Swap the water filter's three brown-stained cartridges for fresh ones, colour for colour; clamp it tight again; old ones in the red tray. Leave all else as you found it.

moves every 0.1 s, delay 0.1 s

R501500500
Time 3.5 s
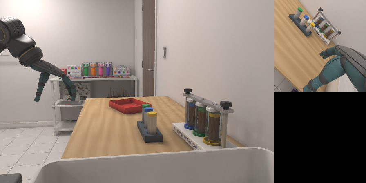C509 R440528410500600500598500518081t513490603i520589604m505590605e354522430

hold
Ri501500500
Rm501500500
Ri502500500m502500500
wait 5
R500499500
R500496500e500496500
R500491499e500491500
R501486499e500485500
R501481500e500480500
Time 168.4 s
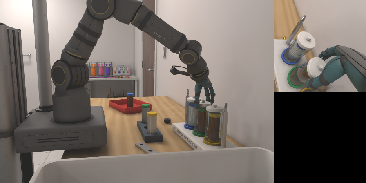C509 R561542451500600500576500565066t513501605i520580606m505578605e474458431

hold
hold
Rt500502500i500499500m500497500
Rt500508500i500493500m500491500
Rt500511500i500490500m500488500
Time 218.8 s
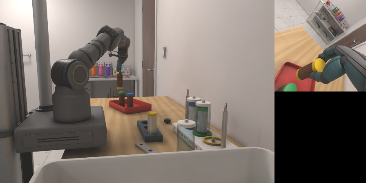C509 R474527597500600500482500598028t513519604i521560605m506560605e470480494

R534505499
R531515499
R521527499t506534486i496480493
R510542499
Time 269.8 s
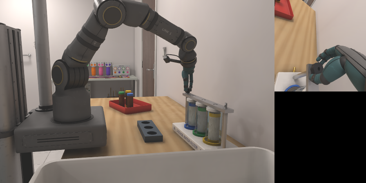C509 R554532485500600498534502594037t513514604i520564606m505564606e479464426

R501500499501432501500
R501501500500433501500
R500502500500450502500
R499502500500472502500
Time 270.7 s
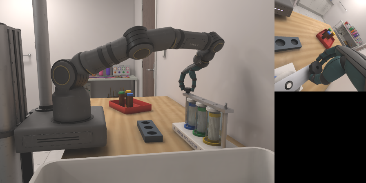C509 R554532485500600500442500582037t513514604i520564606m505564606e501488435

R500500499500504500500t500505500
R500500500500506500500t500503500i500494500m500494500
R500500500500513500500t500505499i499498499m500498499
R500499500500521500500t501511498i499496499m500497498
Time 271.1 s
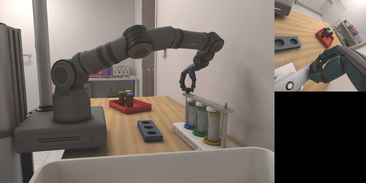C509 R554533485500600500445500584030t512517605i521559606m505558606e500487433

R500499500500538500500t502517496i499494498m500495497
R500499500500553500500t503515496m500496498e464462468
R499499500500564500500t503512498i499495499
R498499500501567500500t503513497i499494498m500497499
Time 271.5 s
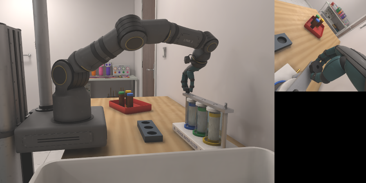C509 R555533485500600499482501598027t511518605i521558605m505557604e493478425

R498500501500568500500t504515497i499493499m500496499
R498501501500567500500t504517496m500495499
R499501501500563499500t505516496
R499500501500558499500t506516496i499493498
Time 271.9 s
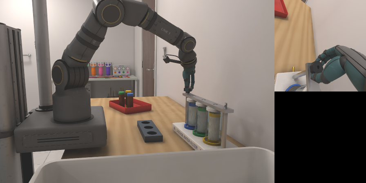C509 R555533485499600499559501581027t510518604i520558605m505557605e476460428

R499500501500554499500
R499499502500552500500
R499499502500551500500
R500499503499555499500t507515497i498491498
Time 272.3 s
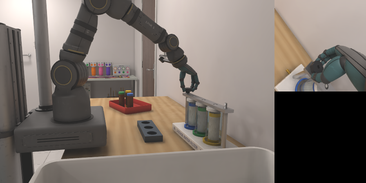C509 R554533484499600500597501525026t510519604i521559605m505558605e465452447

R500499503498561499500
R501499503498566499500
R501499503498568499500e532522530
R501499502499568499500
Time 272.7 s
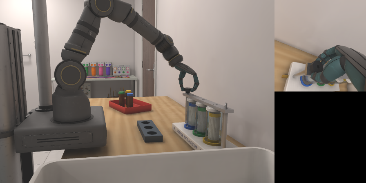C509 R554533484499600501590502456027t511519604i520559605m505558605e468454457

R501499502499568499500
R501499502499568500500
R501499502499568500500
R501500502499552501500
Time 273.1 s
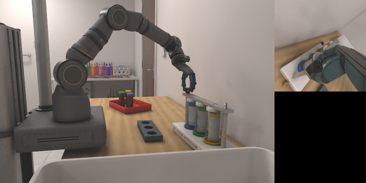C509 R554533484500600501529501404027t511519604i520559605m505558605e481465467

R501499502499529501500
R501499501
Rt507515496
hold
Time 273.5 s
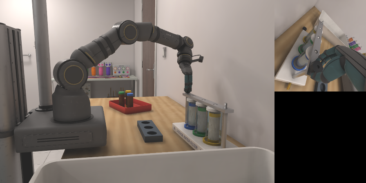C509 R554533485500600500483500401027t512519604i520559605m505558605e489476472

R501500499500500500500
R501500499
hold
hold
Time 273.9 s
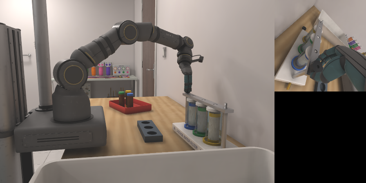C509 R554533485500600500483500402027t513519604i520559605m505558605e489476472

hold
R502499500500498500500t502508499i499495499m500497499
R502499501500494500500t499500500i500500501m500499500
R502499501499486500500t500499500i500501500m500501500
R502499500499476500500t501499500i500501500m500502500
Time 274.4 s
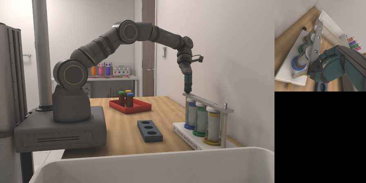C509 R554533485500600500485500401028t513518605i520560606m504558605e488475472

R502499500500460500500t501498500i500502500m500502500
R501499500500445500500t501497500i500503500m500502500
R500499500500436501500t500497500m500503500
R499499500500432500500t500498500
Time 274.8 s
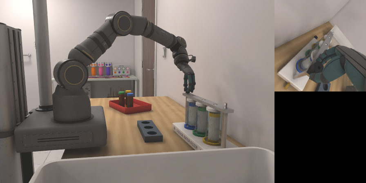C509 R555533485500600500526500403033t513516605i520562606m504561605e481466468

R500500499500432500500m501502500
R500500499500432500500
R500500500500436500500
R500500501501439501500
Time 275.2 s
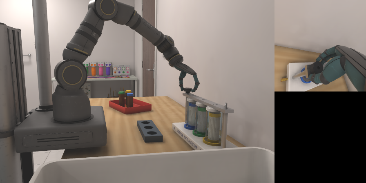C509 R554533485500600500588500453037t513514605i520564606m505563605e468455458

R501500500501444500500
R502500499501448500500
R503500499501450499500
R503500500501447500500e525513452
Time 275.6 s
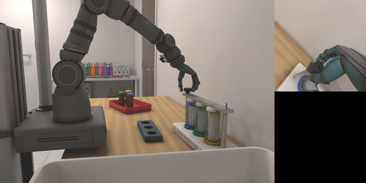C509 R554533485499600499598501521037t513514605i520564606m505564605e465452449

R502499501502441500500
R502496501502436501500
R502495501503433501500
R502496501503432501500
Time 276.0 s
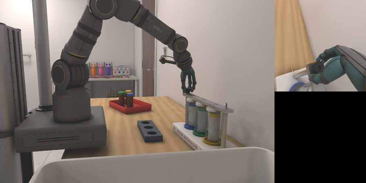C509 R554534485500600497562502578037t513514605i520564606m505564605e475458432

R501499500502432501500
R500500500501432501500t499501500
R500501500501433501500
R499501500500448502500
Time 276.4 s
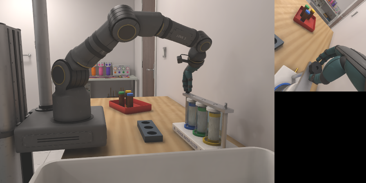C509 R555532485501600499485501599037t513514605i520564606m505564605e492476426

R499502499500470502500
R498501499
hold
hold
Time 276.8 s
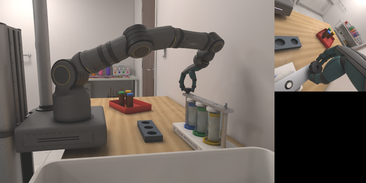C509 R555533485500600500442500582037t512515605i520564606m505564605e500486435

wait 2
R500499500500501500500t500505500i500494500m500496500
R500499500500502500500t500506500i500493500m500495500
R500499500500504500500t500501500i500493500m500495500
R500500500500506500500i500495500m500495500
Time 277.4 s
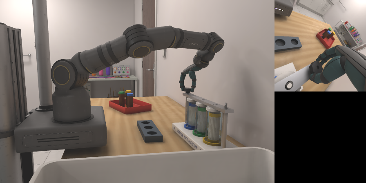C509 R554533485500600500443500582032t512516605i520560606m505561605e500486435

R500500500500513500500t501506499i500496499m500499499
R500500499500522500500t502513497i499495498m500497498
R500499499500538499500t502519496i499493498m500495498
R500499500500553499500i499492498
